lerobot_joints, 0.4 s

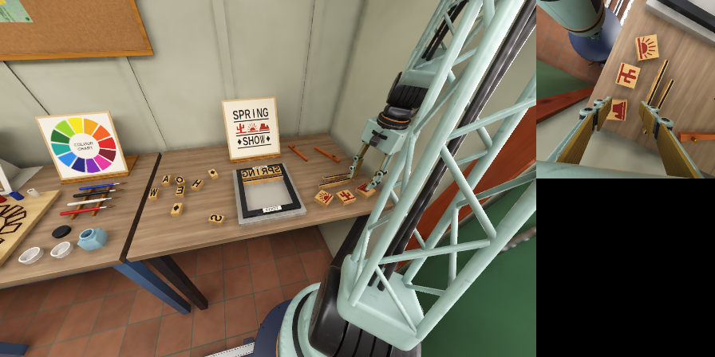R joints 56 17 129 3 34 31, 332 -431 82, 2 2 -100, 100 2 2, 68. Torso joints 9. Base. Head -29 43. Camera 52 169 584, 64 -36 -68, -49 -87 0
{"j1.pos": 55.9, "j2.pos": 16.8, "j3.pos": 129.4, "j4.pos": 2.6, "j5.pos": 34.3, "j6.pos": 31.0, "grip.pos": 39, "t1.pos": 9.5, "forward.pos": 0.0, "left.pos": 0.0, "turn_left.pos": 0.0, "pan.pos": -29.5, "tilt.pos": 43.0}

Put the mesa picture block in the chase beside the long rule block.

{"j1.pos": 58.3, "j2.pos": 18.7, "j3.pos": 129.2, "j4.pos": -0.3, "j5.pos": 32.2, "j6.pos": 28.1, "grip.pos": 39, "t1.pos": 9.5, "forward.pos": 0.0, "left.pos": 0.1, "turn_left.pos": 0.0, "pan.pos": -29.3, "tilt.pos": 43.0}
